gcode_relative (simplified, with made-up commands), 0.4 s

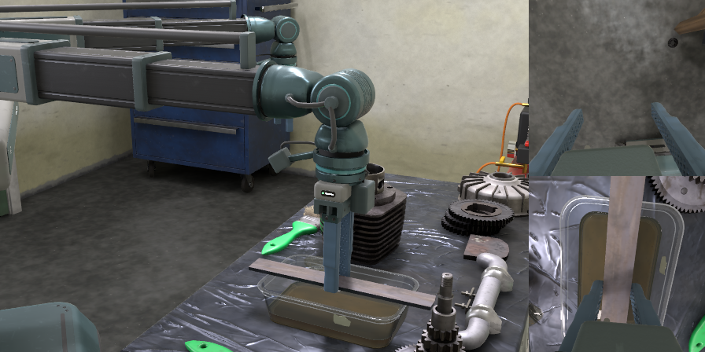R 564 -683 63, 0 0 -100, -71 -70 1, 32. L 792 170 63, 0 0 -100, 0 -100 0, 80. Camera 229 -1404 455, 29 91 -31, 95 -31 -1

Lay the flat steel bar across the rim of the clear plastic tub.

T1 G91 G1 X0.0 Y0.0 Z3.3 A0.0 B0.0 C0.0 S21.7
T2 G91 G1 X-0.1 Y-0.1 Z1.9
